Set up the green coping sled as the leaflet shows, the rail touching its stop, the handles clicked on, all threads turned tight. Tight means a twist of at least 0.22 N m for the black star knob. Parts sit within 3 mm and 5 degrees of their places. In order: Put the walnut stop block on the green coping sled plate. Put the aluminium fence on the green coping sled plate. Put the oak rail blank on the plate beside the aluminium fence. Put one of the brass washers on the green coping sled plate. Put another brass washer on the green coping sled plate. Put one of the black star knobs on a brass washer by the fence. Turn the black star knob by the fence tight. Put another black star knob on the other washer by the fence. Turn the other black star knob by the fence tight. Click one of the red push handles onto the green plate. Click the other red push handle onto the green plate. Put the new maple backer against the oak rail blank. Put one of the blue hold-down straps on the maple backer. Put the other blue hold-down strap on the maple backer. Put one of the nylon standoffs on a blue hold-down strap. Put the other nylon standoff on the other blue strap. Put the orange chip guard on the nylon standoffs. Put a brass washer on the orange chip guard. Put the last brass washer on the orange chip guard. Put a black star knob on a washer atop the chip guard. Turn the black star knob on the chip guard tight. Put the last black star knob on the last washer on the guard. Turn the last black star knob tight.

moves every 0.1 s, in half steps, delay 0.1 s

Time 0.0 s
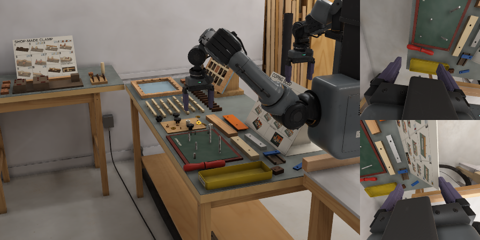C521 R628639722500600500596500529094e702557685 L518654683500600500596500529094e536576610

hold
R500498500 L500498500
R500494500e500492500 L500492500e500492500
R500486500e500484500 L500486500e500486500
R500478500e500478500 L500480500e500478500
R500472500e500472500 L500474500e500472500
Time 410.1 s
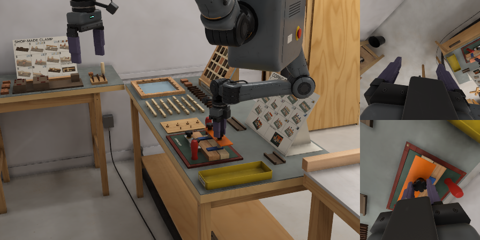C521 R541694705500600500439500421034e622634693 L436573568500600500547500588094e501495529

R500498500500500500513
hold
hold
hold
hold
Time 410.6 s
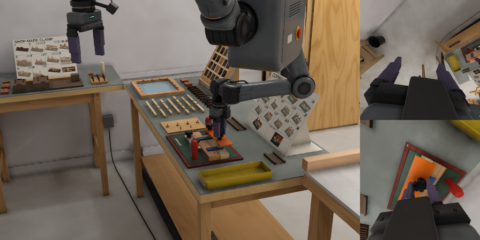C521 R541694705500600500439500421046e622634693 L436573568500600500547500588094e501495529

hold
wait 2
R500500500500462500500
R500500500500424500500
R500502500500410500500
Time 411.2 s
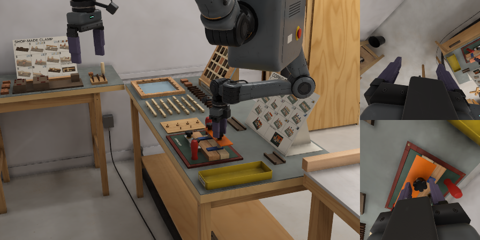C521 R541694705500600500456500410047e623634691 L436573568500600500547500588094e501495529

R500500500500410500500
R500500498500412500500
R500500500500418500460
R500500500500450500460
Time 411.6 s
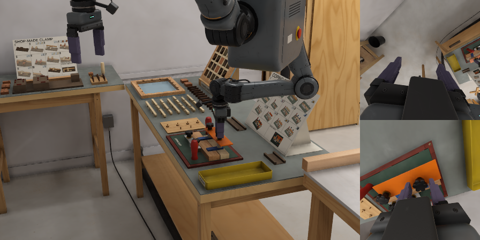C521 R541694705500600500522500403047e626633687 L436573568500600500547500588094e501495529

R500500500500482500460
hold
R500500500500500500460
R500500500500500500490
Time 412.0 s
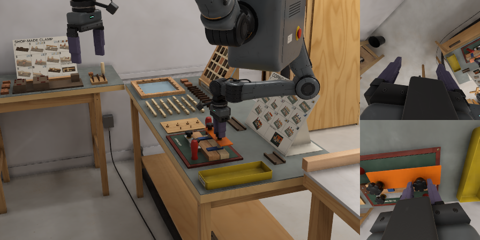C521 R541694705500600500537500407034e626633686 L436573568500600500547500588094e501495529

R500500500500500500490
R500500500500500500490
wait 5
R500500500500536500500
R500500500500564502500
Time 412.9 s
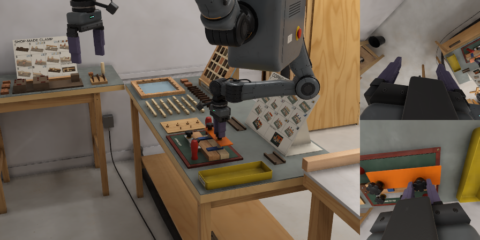C521 R541694705501600500534500406034e625633687 L436573568500600500547500588094e501495529

R500500500500546502500
R500500500500518500500
hold
hold
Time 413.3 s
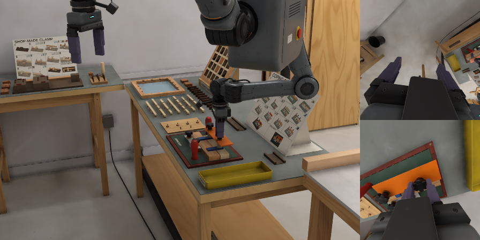C521 R541694705500600500508500400034e625634688 L436573568500600500547500588094e501495529

R500500500500536500500
R500500500500566500500
R500500500500548500500
R500500500500518500500
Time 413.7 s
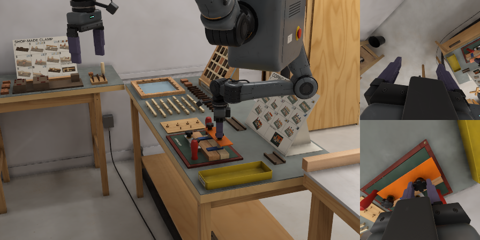C521 R541694705500600500480500402034e624634690 L436573568500600500547500588094e501495529

hold
hold
R500500500500538500500
R500500500500568500500
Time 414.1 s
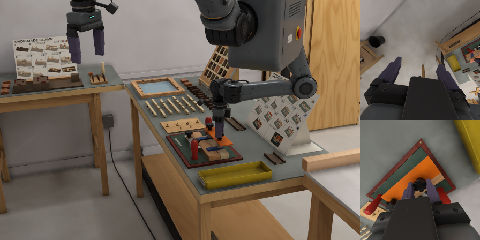C521 R541694705500600500474500403034e623634691 L436573568500600500547500588094e501495529

R500500500500550500500
R500500500500520500490
R500500500500506500490
R500500500500504500490
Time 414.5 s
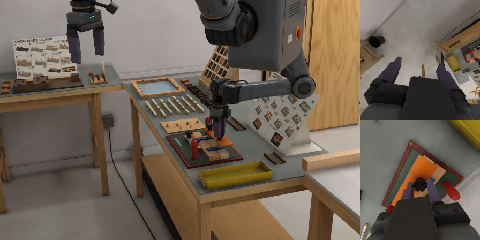C521 R541694705500600500448500414036e623634693 L436573568500600500547500588094e501495529

hold
hold
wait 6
R500500500500502500512
hold
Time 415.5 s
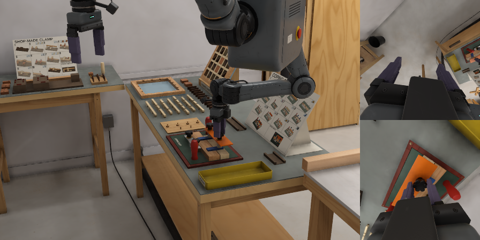C521 R541694705500600500447500415036e623634693 L436573568500600500547500588094e501495529

hold
hold
hold
hold
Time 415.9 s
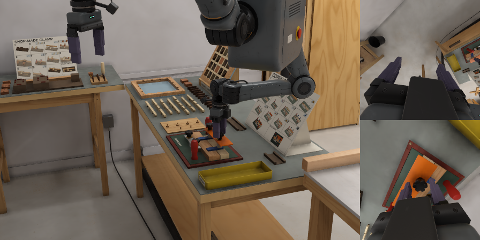C521 R541694705500600500447500415048e622634693 L436573568500600500547500588094e501495529

R500490500
R500472500e508492538
R490458498500494500500e502490558
R474448492500484500500e482494568
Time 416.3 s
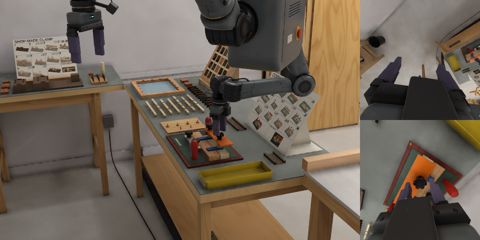C521 R541688705500600500448500414048e623633701 L436573568500600500547500588094e501494529

R458454486500476500500
R448472484500470498500
R442484482498466498500
R440486482498466500500
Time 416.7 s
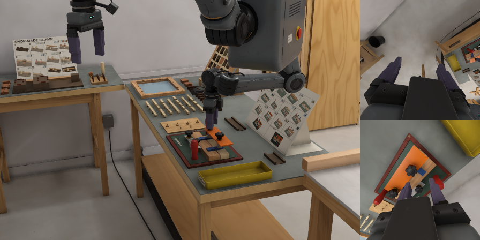C521 R530681701501600500468501405048e613634709 L436573568500600500547500588094e500494529

R448488482498470502500
R456490486500474500500
R470494490500482500500
hold
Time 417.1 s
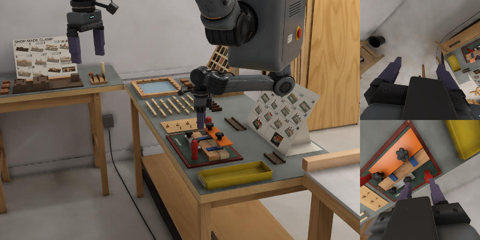C521 R520679698500600500487500401048e604636708 L436573568500600500547500588094e501494529

hold
hold
hold
hold
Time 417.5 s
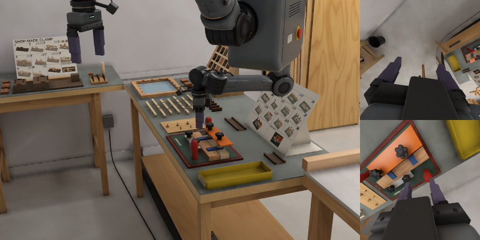C521 R520679698500600500487500401048e604636708 L436573568500600500547500588094e501494529

hold
hold
hold
hold
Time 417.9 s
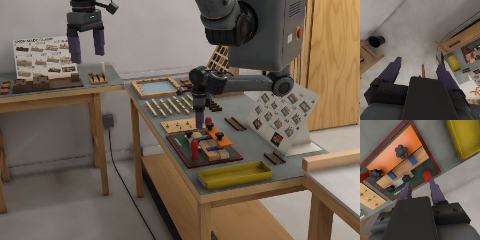C521 R520679698500600500487500401048e604636708 L436573568500600500547500588094e501494529

hold
hold
hold
hold
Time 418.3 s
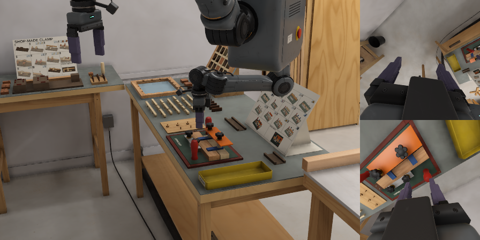C521 R520679698500600500487500401048e604636708 L436573568500600500547500588094e501494529

done
